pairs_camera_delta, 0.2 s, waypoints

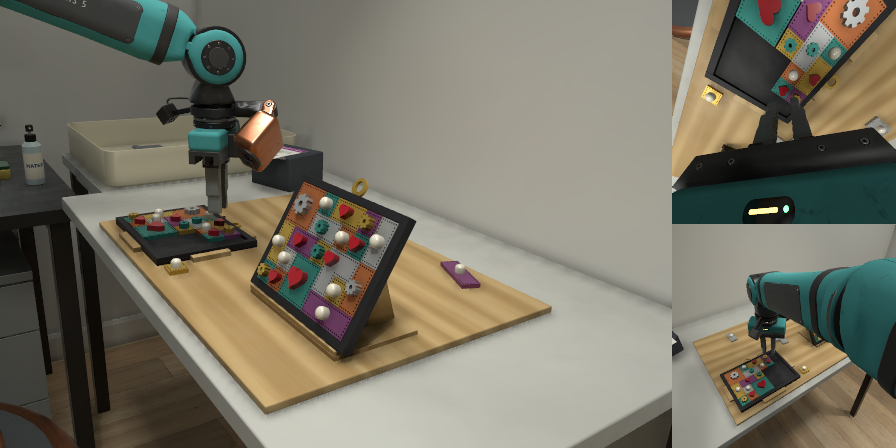R -186 -33 952, -3 95 32, 13 -32 94, 18. Camera 354, 3 -95 -32

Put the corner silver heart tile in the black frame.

position x=+48 y=-17 z=-21 rotation rx=+0.3 ry=-10.9 rz=-3.6
